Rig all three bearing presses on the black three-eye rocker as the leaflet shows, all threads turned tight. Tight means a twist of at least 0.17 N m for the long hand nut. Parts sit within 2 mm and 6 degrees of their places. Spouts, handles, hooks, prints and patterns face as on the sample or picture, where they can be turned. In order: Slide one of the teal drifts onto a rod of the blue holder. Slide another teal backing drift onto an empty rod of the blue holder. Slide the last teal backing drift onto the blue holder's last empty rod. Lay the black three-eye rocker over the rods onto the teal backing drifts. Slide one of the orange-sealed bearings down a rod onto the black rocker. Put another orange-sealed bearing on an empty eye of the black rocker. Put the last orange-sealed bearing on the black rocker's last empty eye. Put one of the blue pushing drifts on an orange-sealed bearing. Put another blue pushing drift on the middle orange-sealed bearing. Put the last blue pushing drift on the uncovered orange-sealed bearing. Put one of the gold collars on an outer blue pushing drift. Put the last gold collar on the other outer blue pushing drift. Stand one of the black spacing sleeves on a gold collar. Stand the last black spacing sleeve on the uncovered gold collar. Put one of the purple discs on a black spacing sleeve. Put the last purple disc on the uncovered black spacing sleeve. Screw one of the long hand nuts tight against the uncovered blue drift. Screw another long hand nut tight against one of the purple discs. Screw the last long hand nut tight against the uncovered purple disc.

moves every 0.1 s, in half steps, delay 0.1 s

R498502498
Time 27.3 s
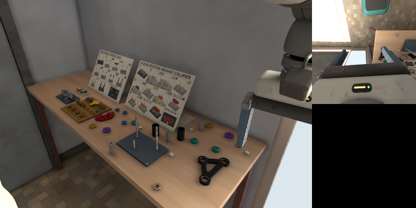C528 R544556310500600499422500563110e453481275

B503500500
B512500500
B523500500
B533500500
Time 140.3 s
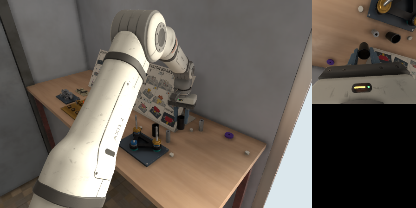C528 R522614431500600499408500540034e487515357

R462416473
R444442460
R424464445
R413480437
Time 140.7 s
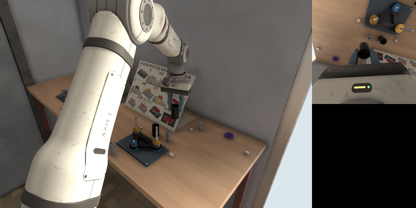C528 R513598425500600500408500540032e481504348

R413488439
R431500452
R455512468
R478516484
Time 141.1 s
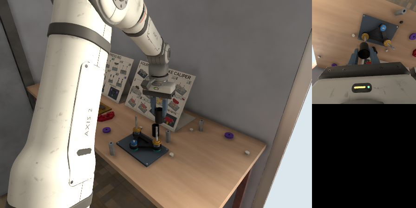C528 R497597413501600500408501540032e472495337

hold
hold
hold
hold
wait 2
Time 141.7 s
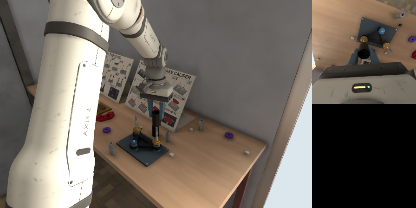C528 R496599412500600499408500540032e471494336

hold
R500516500
R500534500
R500560500
R500574500
R500574500
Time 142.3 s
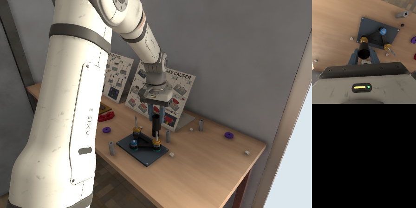C528 R496605412500600499408500540032e472496339

R500562500
R500540500
R500524500
R500508500
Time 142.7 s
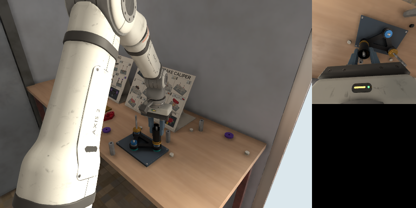C528 R496618412500600499408500540032e474500345

hold
hold
R500504500500500500510
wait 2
R500502500
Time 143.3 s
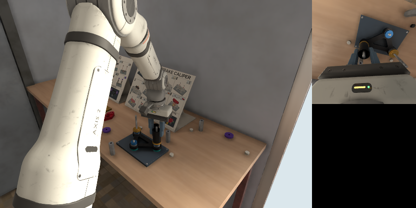C528 R496619412500600499408500540036e474501346

hold
hold
R500488500
R500470500
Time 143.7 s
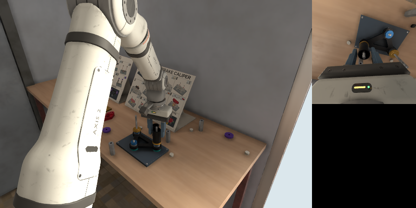C528 R496620412500600499408500540042e474501346

R503456507
R509454518500498500500
R512474547
R509500579
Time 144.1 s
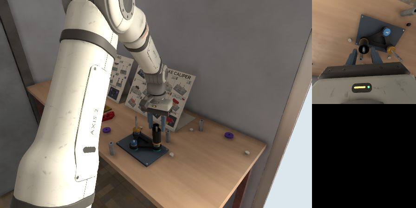C528 R497612414500600499408500540042e473499343

R498530599500500500505
R487550601
R482556582500502500500
R486548557
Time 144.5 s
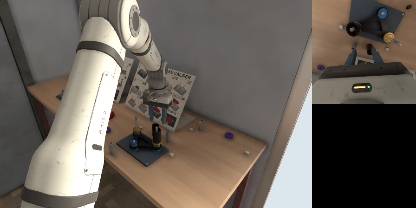C528 R497616432500600499408500539047e475509356

R493532529
R498514512
hold
hold
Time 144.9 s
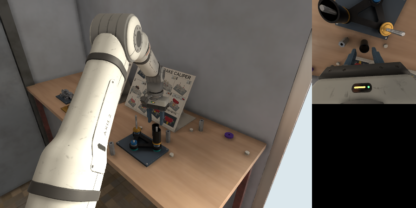C528 R495623440500600499408501540047e474517363

hold
hold
R498512500
R498524498
R500534498
